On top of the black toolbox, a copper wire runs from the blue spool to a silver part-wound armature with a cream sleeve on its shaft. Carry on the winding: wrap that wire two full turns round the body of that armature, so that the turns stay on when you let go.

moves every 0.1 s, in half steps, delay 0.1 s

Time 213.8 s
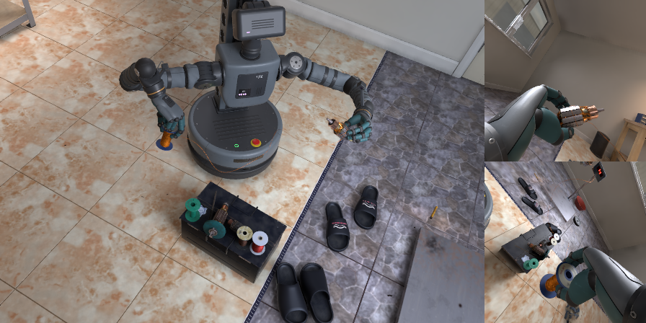C551 R464755482484596477592507462027t516524623i524570625m506564625r490543555l478542550e423754538 L604737477415509448458548577034t510480624i523430625m506431625r490457556l478458551e641775580

R563482508496500506500 L485494520517520476500
R562488508498500505500 L484496517517518476500
R562494508 L482498513517518474500
R560500509501500497500e514480482 L480504509517518474500
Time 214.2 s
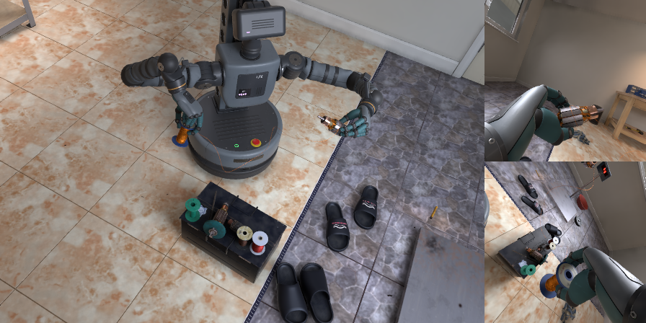C551 R478752484479595476592511461027t516524623i524570625m506564625r490543555l478542550e426745535 L600738482412531463478543588034t510480624i523430625m506431625r490457556l478458551e642768579

R548504508 L484506508515514480500
R534506506 L489506505509510487500
R519502502 L495502503504506494500
hold
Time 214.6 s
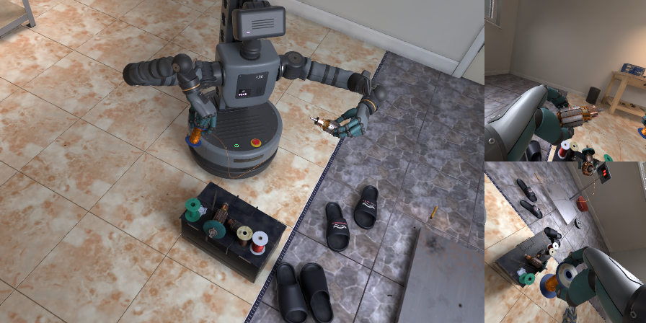C551 R488753485480595476592510461027t516524623i524570625m506564625r490543555l478542550e429741532 L597740483415546476493536593034t510480624i523430625m506431625r490457556l478458551e641764573

L501496502500500500500
hold
hold
hold
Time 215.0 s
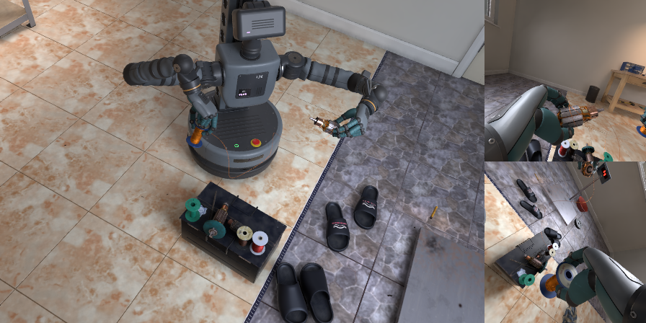C551 R488753485480595476592510461027t516524623i524570625m506564625r490543555l478542550e429741532 L597740483415546476493535593034t510480624i523430625m506431625r490457556l478458551e641764572

hold
hold
hold
hold
